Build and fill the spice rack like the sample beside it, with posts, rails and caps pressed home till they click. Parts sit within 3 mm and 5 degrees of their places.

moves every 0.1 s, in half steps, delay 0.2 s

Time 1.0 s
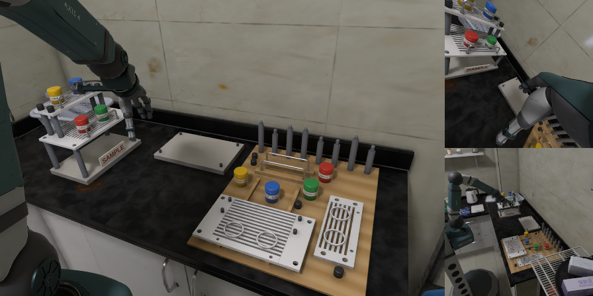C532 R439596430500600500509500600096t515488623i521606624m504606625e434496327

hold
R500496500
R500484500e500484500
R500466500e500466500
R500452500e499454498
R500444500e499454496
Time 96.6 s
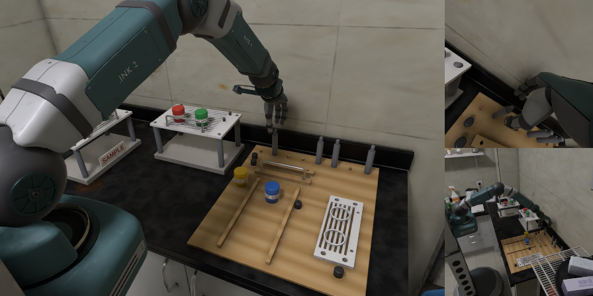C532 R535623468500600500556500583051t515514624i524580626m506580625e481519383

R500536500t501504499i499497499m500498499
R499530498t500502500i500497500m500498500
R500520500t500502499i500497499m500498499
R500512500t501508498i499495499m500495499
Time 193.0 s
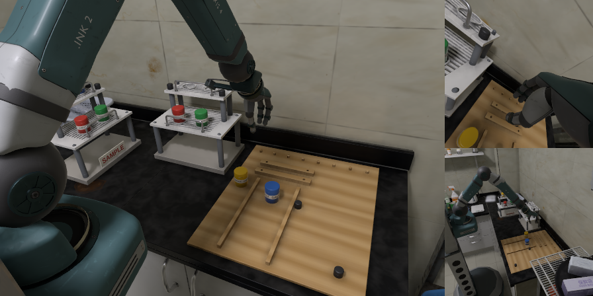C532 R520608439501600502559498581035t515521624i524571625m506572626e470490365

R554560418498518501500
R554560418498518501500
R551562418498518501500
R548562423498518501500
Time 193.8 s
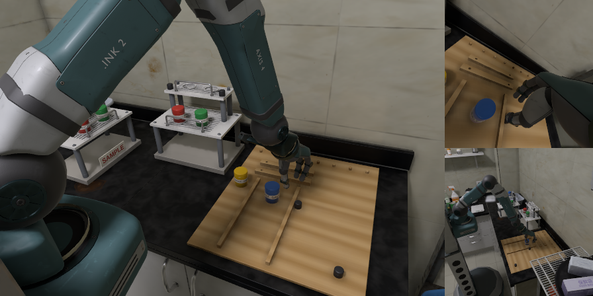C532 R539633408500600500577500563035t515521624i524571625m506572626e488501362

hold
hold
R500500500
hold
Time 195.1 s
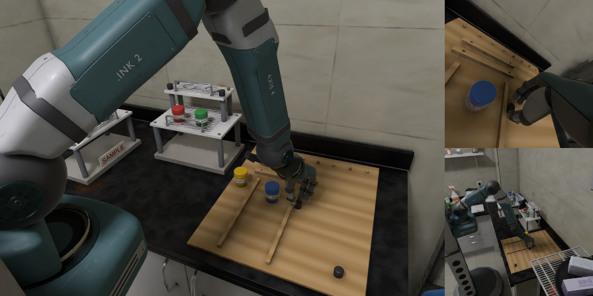C532 R541643404500600500579500561024t516527624i524566625m506566626e495509363

R509508506m500502501
R511512509t500498501i500501500
R513518511
R514518509t500503500
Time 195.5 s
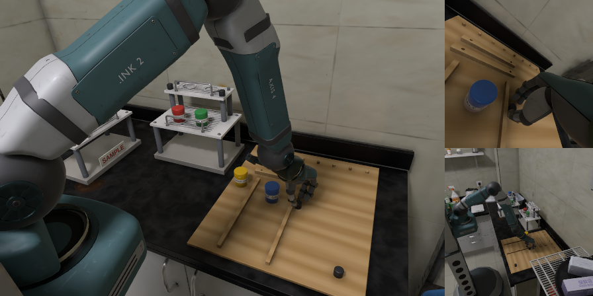C532 R542645404500600500579500561023t515527624i524566625m507565625e495511363

R513518508t500507499
Rt500510499
R507518502t500515498
Rt501517497
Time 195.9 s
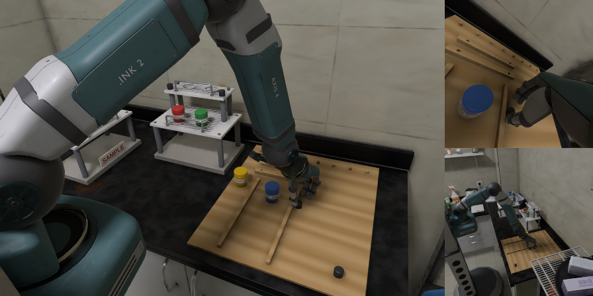C532 R544645406499600499579501561033t515517626i524566625m506566626e496512364

Rt501520497
Rt501515497
Rt500504500i500495500m500495500
R496496498t500500501
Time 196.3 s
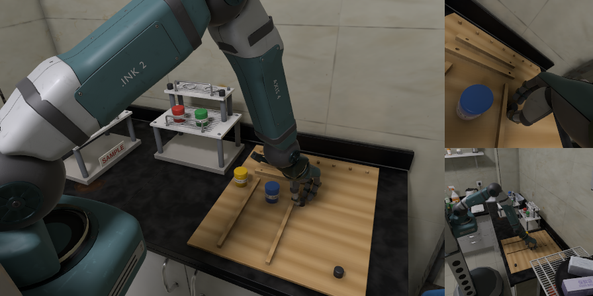C532 R545647407499600499579502561020t515530624i524566625m506566626e496513364

R496500498t500494501i500499500m500494499
Rt500501500i500499500m500499499
R499500498t501509497i499496498m500498498
Rt501512497m500499499
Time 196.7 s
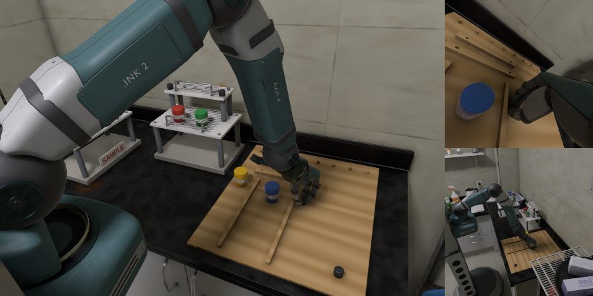C532 R545647406500600500579500561016t515531624i524563626m506561626e497514364

Rt500506498i500498499m500499499
Rt500506498i500497499m500498499
Rt500507498i499496499m500497499
R500496500i499495499m500496499
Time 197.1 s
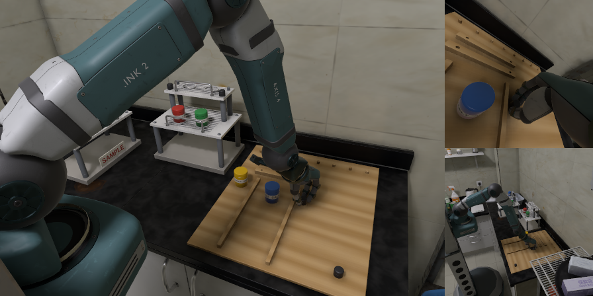C532 R545647406500600500579500561013t516534623i524563625m506562625e497514364

R500486500t501508498
R500472500t501509498
R500450500t501510497i499495499m500496499
R500430500i499494499m500495499
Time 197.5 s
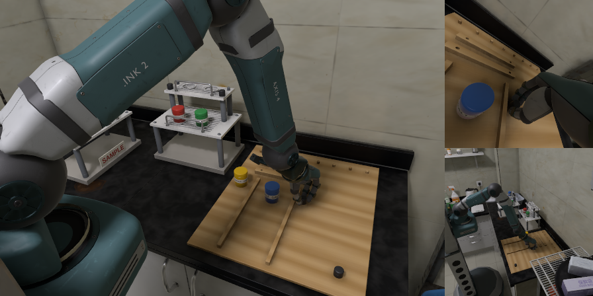C532 R545646406500600500579500561013t515534623i524562625m506562625e496513364

R500410500t501510497i499493498
R500394500m500494498
R498388501t501511497
R496388505498498501500t501513496i499493498
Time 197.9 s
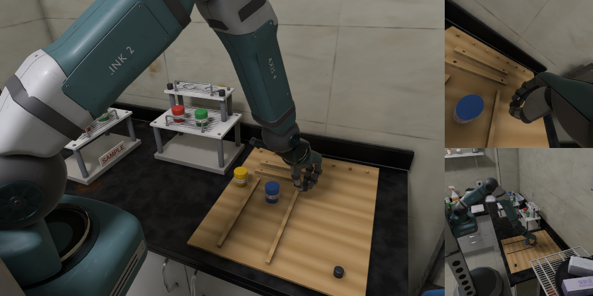C532 R545632406500600500579500561012t516535623i524562625m507562626e491502360

R488392514498496501500m499494497
R476400528500492500500
R459414545500488500500
R445430560500484500500
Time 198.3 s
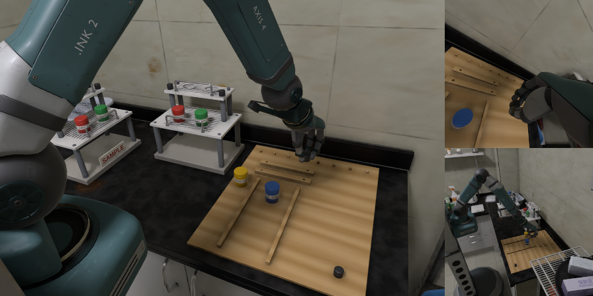C532 R544609407500600500578500562012t516535624i524562625m506561625e480488352

R436448572498480501500
R429464579498478501500
R425472584501478502500
R423476584501480502500
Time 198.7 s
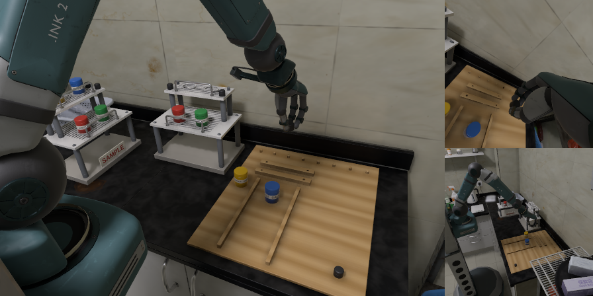C532 R534594418500600500571500570011t516535624i524561625m506561625e470481350

R423474584501478502500
R423474584500478500500
R423476584500478500500
R423476584501480502500
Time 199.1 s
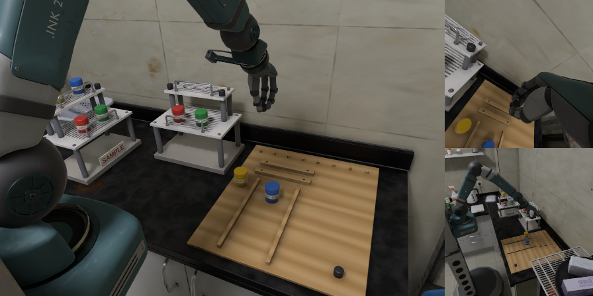C532 R519588435500600500559500580011t516535624i524561625m506561625e464481354

R421476582501480502500
R421474582503480500500
R421474582503482500500
R423476584501482502500
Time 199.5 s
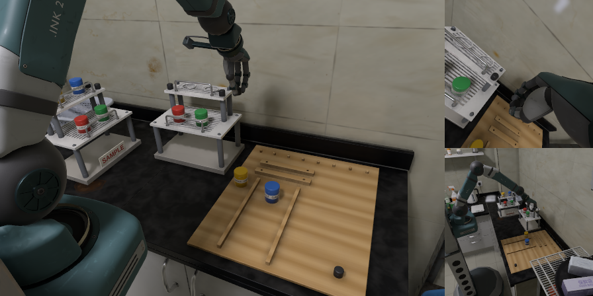C532 R504583452500600499547501588011t516535624i524561625m506561625e459482360

R424476583500482500500
R423476581500482500500
R423474581500484500500t501514495m500495498
R423474581501484502500
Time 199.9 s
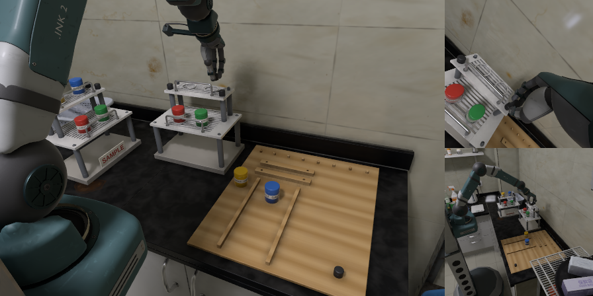C532 R488578469500600500534500594011t516535624i524561625m506561625e455485367

R423476581503484500500
R423482581503486500500
R423494581501486502500
R430514574500488500500
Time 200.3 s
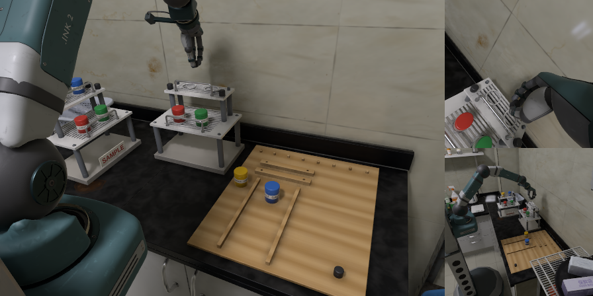C532 R473573486500600500523500597011t516535623i524562625m506561625e450492376

R447538556500490500500
R466550535502494499500
R483546517
R492532506
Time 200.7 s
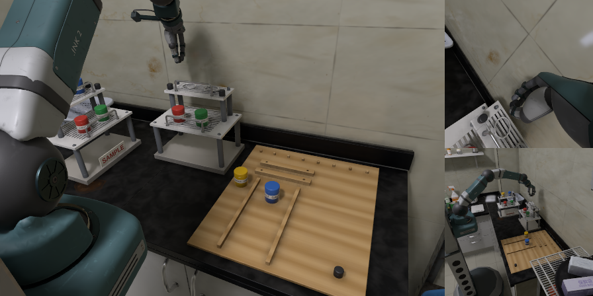C532 R459575501500600499514501599011t515535623i524562625m506561625e447503387

R497516502
R500506500500500500500
R500500500
hold
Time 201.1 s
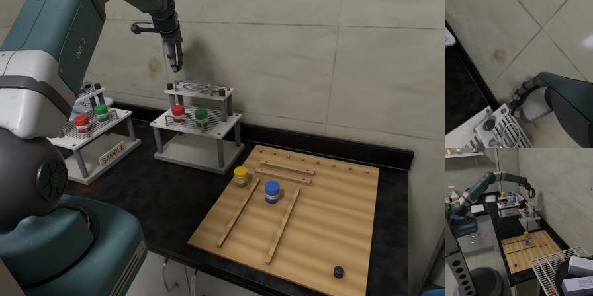C532 R457582503500600500513500599011t515535623i524562625m506561625e446507389

hold
R499514496
R499526491
R500528493
R499522496
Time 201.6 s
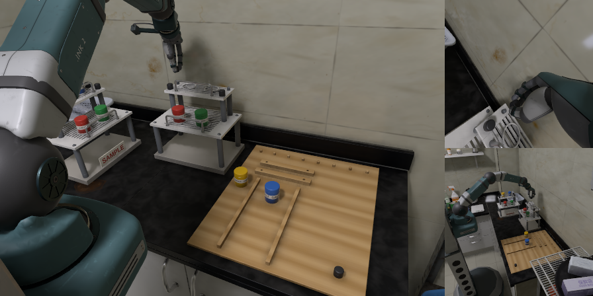C532 R457583503500600500513500599011t515535623i524562625m506561625e446507389

R499520498
R499520498
R500520500
R500520500
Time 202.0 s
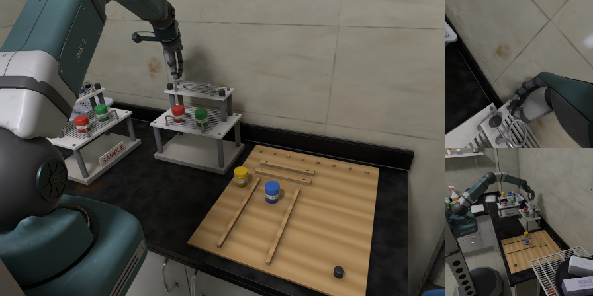C532 R457588502500600500513500599011t515535623i524562625m506561625e446508390

hold
hold
hold
hold
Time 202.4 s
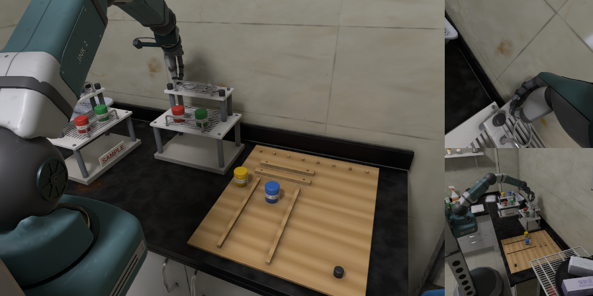C532 R457592502500600500513500599011t515536623i524562625m506562625e446509391

R500502500t500507498i499496499m500497499
Rt500499500i500499500m500499500
Rt500498500i500502500m500502500
Rt500496500i500504500m500504500
hold
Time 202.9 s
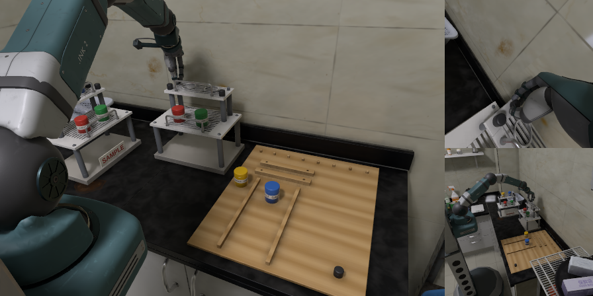C532 R457592502500600500513500599013t515535624i524562626m506562626e446509391

Rt500498500
Rt500498500
Rt500497501
R500494500
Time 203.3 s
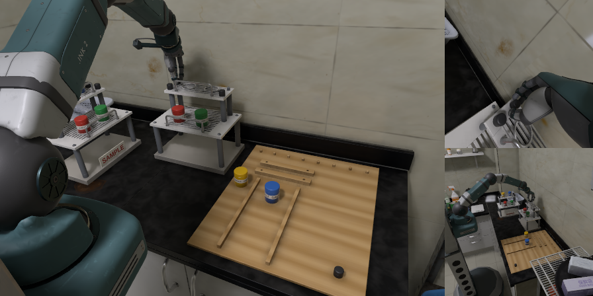C532 R457592502500600500513500599020t515531623i524566626m506566626e446509391

R501482502
R503476508502500499500t500499500
R505478516504500499500
R503488525504500499500
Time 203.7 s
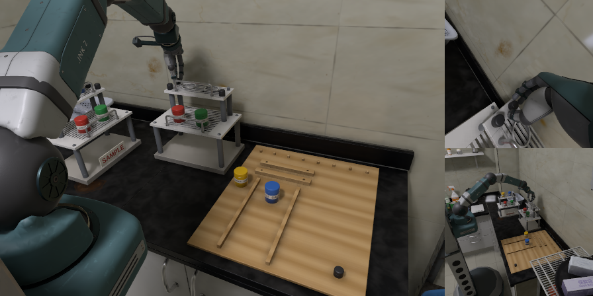C532 R457590502500600500513500599023t515528624i524566626m506566626e446509390

R504496529504500499500
R504506522504500499500
R503510510
R501518502
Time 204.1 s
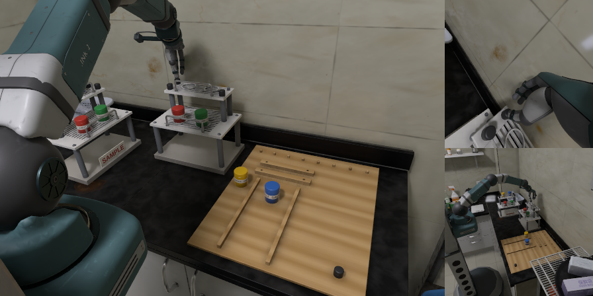C532 R457588507500600503513497599023t515528624i524566626m506566626e446511392

R499530498
R499534498
R500534500t500499501
Rt501498501
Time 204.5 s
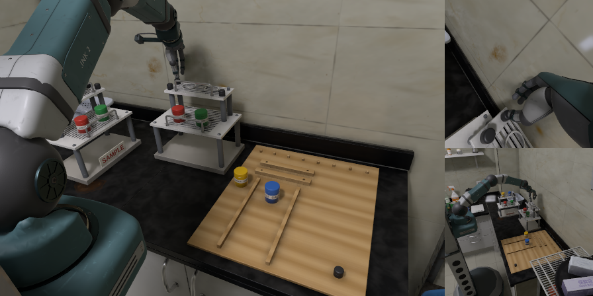C532 R458589508500600504513496599023t515528624i524566626m506566626e446513393

hold
Rt501497502
R502526503t502491502i499505500m500505500
R502518503t502489502
R502508503t502488501
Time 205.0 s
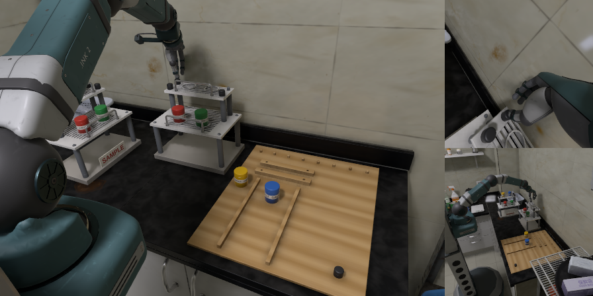C532 R457589508500600504513496599022t514529624i524566626m506566626e446513393

R501498502t502489501
R500486500t502490501
R500470497t500495501
R506454488t499503500
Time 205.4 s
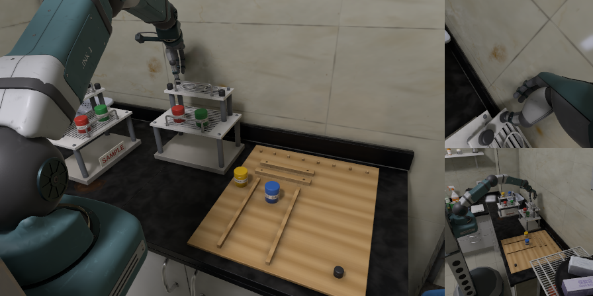C532 R458588508500600503513497599037t516519625i523571626m506571626e446513393

R519444471500504500500t499505499
R533448446500506500500t499505499
R547468421500510500500
R557488406500512500500
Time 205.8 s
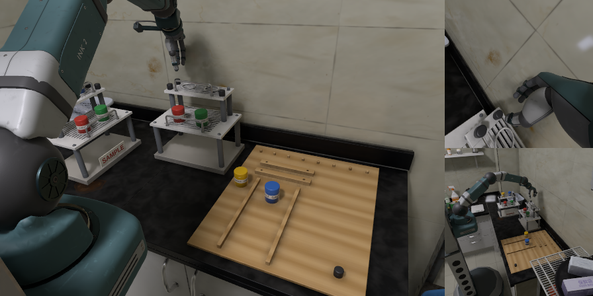C532 R460579505500600504515496599035t516521625i523571626m506571626e447507390

R561502403498512501500
R562510402497512500500
R561512401497514500500
R561510401497514500500
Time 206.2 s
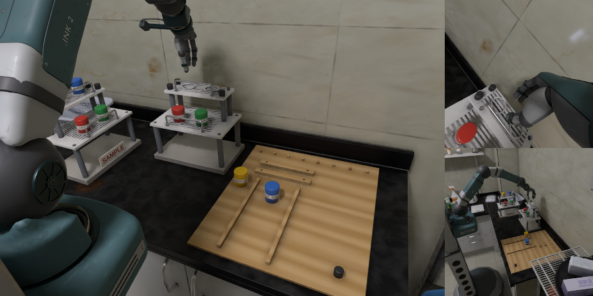C532 R471576486501600504523496597034t515522624i523571626m506571626e449492377

R561510401497516500500
R562512402498516501500
R564512401498518501500
R564512401497518500500
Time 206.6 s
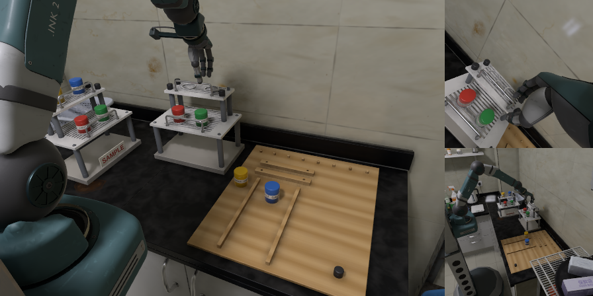C532 R483579465501600504533496594034t515522624i523571626m506571626e452483364

R564510401497518500500
R564510401497520500500
R564512401497520500500
R564512401497522500500
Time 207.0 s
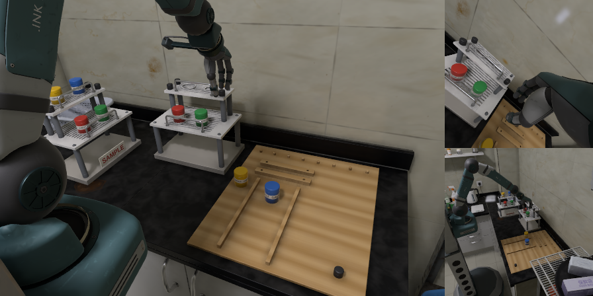C532 R495581445501600503545497589034t515522624i523571626m506571626e454477354

R564512401498522501500
R566510400498524501500
R564510398497524500500
R564512398497524500500
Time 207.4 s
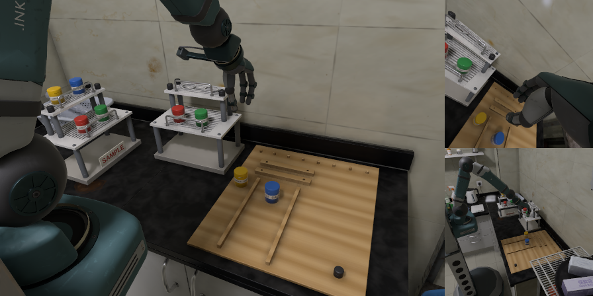C532 R508584424501600502558498581034t515522624i523571626m506571626e455474345

R564512398497526500500
R564512398500526500500
R566510397500528500500
R566510397498528501500
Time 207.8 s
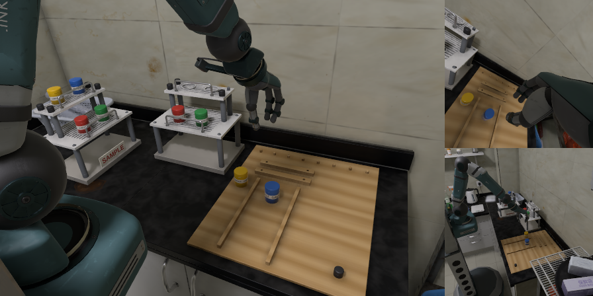C532 R520586404501600501572499569034t515522624i523571626m506571626e456472338

R566510397498528501500
R566512397497528500500
R566512397497528500500
R563514397497528500500
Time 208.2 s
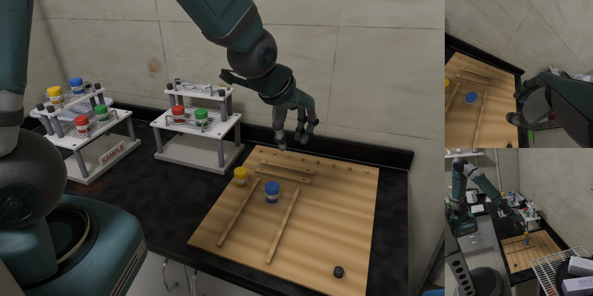C532 R532588384500600501585499553034t515522624i523571626m506571626e458472333

R563520397500528500500
R561536403500526500500
R555560415497522500500
R542584435497516500500
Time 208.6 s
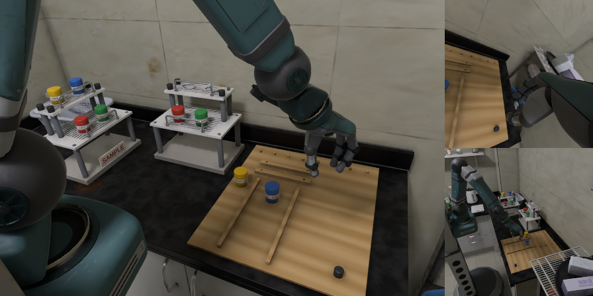C532 R544592364500600501594500535034t515522624i523571626m506571626e463473329

R525602457499510498500
R515610477
R507616490500502500500
R502612496
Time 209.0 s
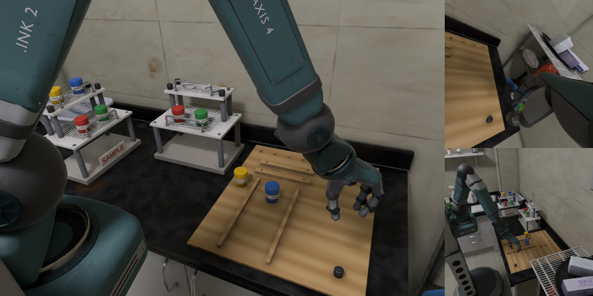C532 R551610353500600500597500526034t515522624i523571626m506571626e479480330

R499604498
R499586498
R500566500
R500540500
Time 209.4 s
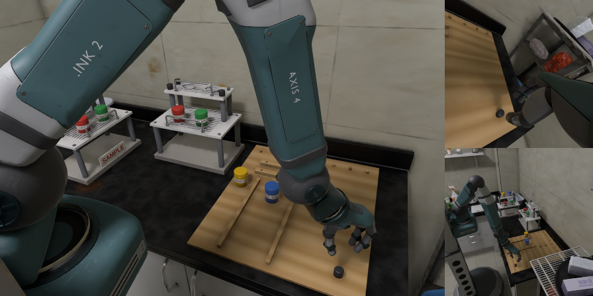C532 R552632352499600500597501525034t515522624i523571626m506571626e496494334

R500516500
hold
R500500500
hold
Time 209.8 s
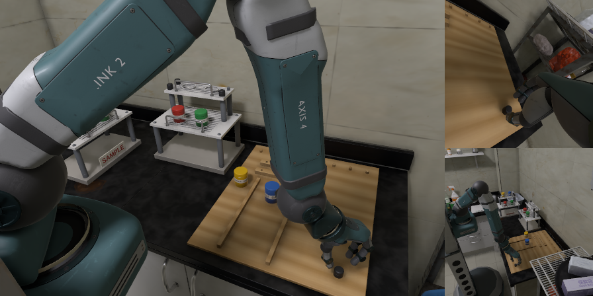C532 R552639352500600500597500525034t515522624i523571626m506571626e502501335

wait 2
R500512497t500505500i500494500m500494500
R502524496
R502530496t500505500i500494500m500494500
R500528500t500504500i500494500m500494500
R498524501t500504500i500494500m500494500
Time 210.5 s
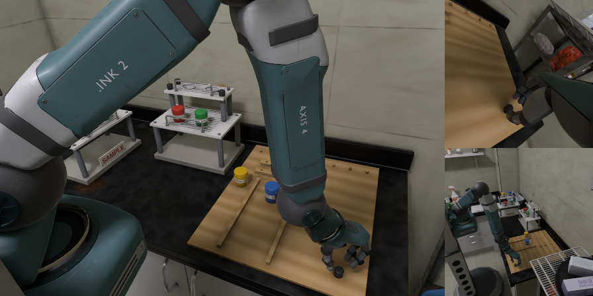C532 R552642351500600500597501525026t515526624i523567626m506567626e504504335

R500518500t500504500i500494500m500494500
Rt500504500i500494500m500494500
Rt500501499i500498499m500499499
Rt500507498i499496498m500498498
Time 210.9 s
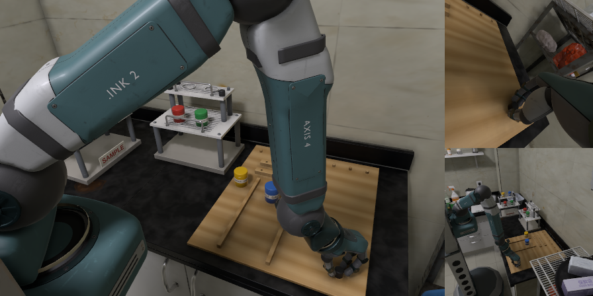C532 R552647351500600500597500525015t515530625i524560626m506560626e507508336

Rt501514496i499495497m500496497
Rt502517495i499493497m500493497
R500500500
R500498500i498492497
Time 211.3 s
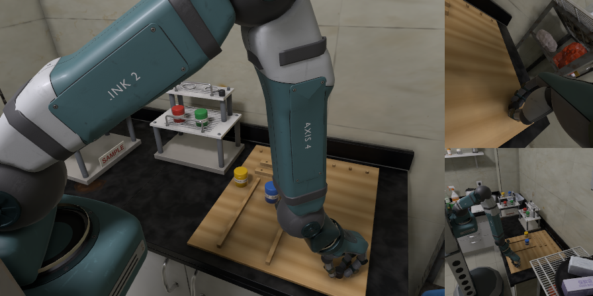C532 R552647351500600500597500525013t515531624i524559625m506558625e507508336

R498488501502500499500
R498476504
R491462521500496500500
R482454543500488500500
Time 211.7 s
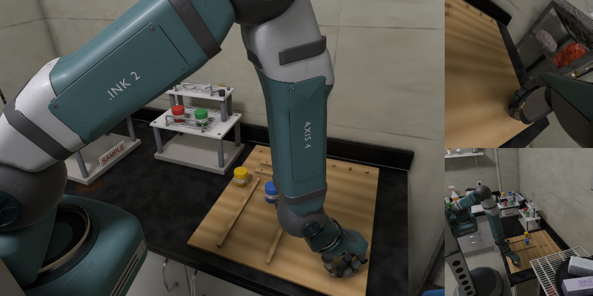C532 R552646351500600500597500525012t515531624i523559625m506558625e507507336

R472448567500482500500
R465448588500478500500
R459450600500474500500
R457454604500474500500
